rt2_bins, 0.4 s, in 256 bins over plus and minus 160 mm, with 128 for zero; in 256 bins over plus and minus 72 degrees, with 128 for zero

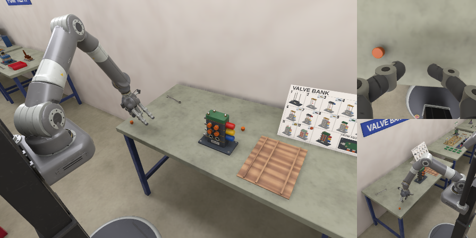R 564 270 95, 13 4 -99, 10 -99 -3, 32, tips 0 -29 176, 30 125 157, 0 27 178, -30 125 157. Base. Camera -18 -775 860, 55 60 -59, 67 -73 -12

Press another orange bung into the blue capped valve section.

0 126 187 114 125 140 128 201 128 128 128 128 128 128 128 128 128 128 128 128 128 128 128
